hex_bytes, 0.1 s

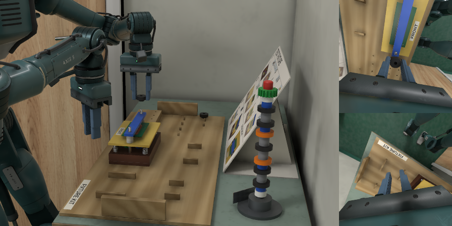R -175 400 1082, 0 100 1, -59 -1 80, 23. L -79 406 1396, 0 100 0, -99 0 15, 29. Base. Camera 557, 0 31 95, 100 -1 0

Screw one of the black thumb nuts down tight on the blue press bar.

800800800800800800CA28267F084E800800800D0E800800800
